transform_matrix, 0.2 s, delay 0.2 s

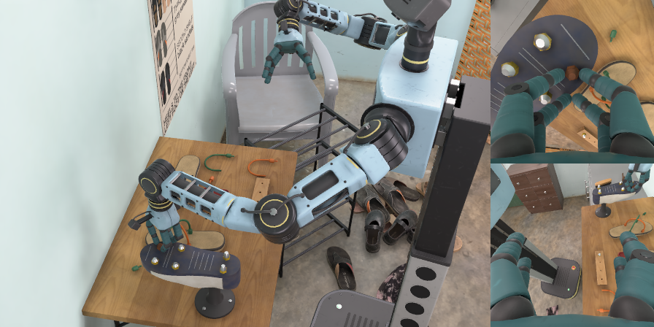R 390 -101 418, -30 80 -51, 95 24 -19, 112, tips 19 -66 131, 19 66 131, -19 66 131, -19 -66 131. L 543 402 181, 0 0 -100, 87 -50 0, 16, tips 19 16 131, 19 -17 131, -19 -8 131, -19 7 131. Base. Camera -13 1266 1341, 27 -70 -66, -93 -37 0
right matrix: 0.036 0.952 -0.304 0.390 0.545 0.236 0.804 -0.101 0.838 -0.195 -0.510 0.418; gripper: 0.112; thumb: 0.019 -0.066 0.131; index: 0.019 0.066 0.131; middle: -0.019 0.066 0.131; ring: -0.019 -0.066 0.131
left matrix: 0.498 0.867 -0.003 0.543 0.867 -0.498 0.003 0.402 0.001 -0.004 -1.000 0.181; gripper: 0.016; thumb: 0.019 0.016 0.131; index: 0.019 -0.017 0.131; middle: -0.019 -0.008 0.131; ring: -0.019 0.007 0.131
base: 0.000 0.000 0.000

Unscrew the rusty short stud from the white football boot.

right matrix: 0.036 0.952 -0.304 0.389 0.545 0.236 0.804 -0.101 0.837 -0.195 -0.511 0.418
left matrix: 0.490 0.872 -0.003 0.544 0.872 -0.490 0.003 0.401 0.001 -0.004 -1.000 0.178; gripper: 0.000; thumb: 0.019 -0.013 0.115; index: 0.019 0.022 0.106; middle: -0.019 0.029 0.102; ring: -0.019 -0.030 0.102
